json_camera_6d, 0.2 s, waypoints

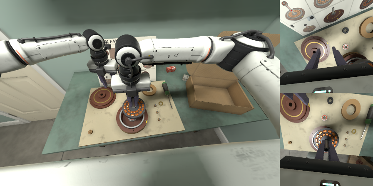R -30 48 442, 0 58 81, 100 -8 5, 15. L -173 -44 557, 0 59 81, 100 7 -5, 50. Base. Camera 534, 0 -59 -81
{"right": {"position": [-0.030, 0.048, 0.442], "rotation": [-0.094, -0.808, 0.582, 0.996, -0.077, 0.055], "gripper": 0.015}, "left": {"position": [-0.173, -0.044, 0.557], "rotation": [0.086, -0.805, 0.587, 0.996, 0.071, -0.049], "gripper": 0.050}, "base": [0.000, 0.000, 0.000]}

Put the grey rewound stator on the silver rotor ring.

{"right": {"position": [-0.042, 0.069, 0.435], "rotation": [-0.096, -0.806, 0.585, 0.995, -0.077, 0.057], "gripper": 0.000}, "left": {"position": [-0.173, -0.044, 0.556], "rotation": [0.086, -0.805, 0.586, 0.996, 0.071, -0.049], "gripper": 0.050}, "base": [0.000, 0.000, 0.000]}
